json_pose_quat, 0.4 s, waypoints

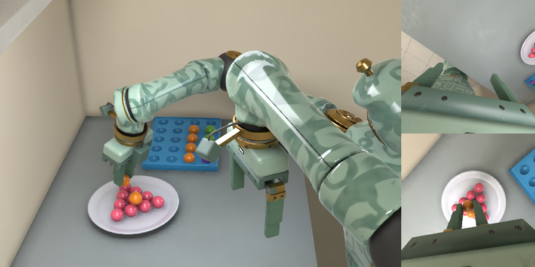R 530 -460 95, 14 -22 -97, -81 -58 1, 24. L 407 -66 282, 0 0 -100, 0 -100 0, 110. Base. Camera 704 503 813, -30 -79 -53, -93 36 -1
{"right": {"position": [0.530, -0.460, 0.095], "rotation": [0.066, 0.882, -0.452, 0.113], "gripper": 0.024}, "left": {"position": [0.407, -0.066, 0.282], "rotation": [0.000, -1.000, 0.000, 0.000], "gripper": 0.110}, "base": [0.000, 0.000, 0.000]}

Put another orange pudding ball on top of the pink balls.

{"right": {"position": [0.532, -0.461, 0.081], "rotation": [0.064, 0.882, -0.453, 0.115], "gripper": 0.023}, "base": [0.000, 0.000, 0.001]}
